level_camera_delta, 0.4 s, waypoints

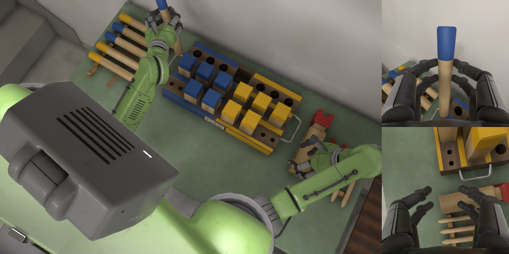R 325 1078 249, -37 90 24, 63 6 78, 52, tips 18 -34 146, 18 34 146, -18 34 146, -18 -34 146. L -95 962 687, 8 33 94, 97 -23 0, 23, tips 19 20 146, 18 -20 145, -18 -20 146, -18 20 146. Base. Camera 1199, -1 95 31, 100 2 0

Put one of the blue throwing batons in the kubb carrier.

R500500500500500500501t500501500i500500500m500500500r500500500 L601474464533529513485t500479491i500530486m500530485r500470485 B500500500
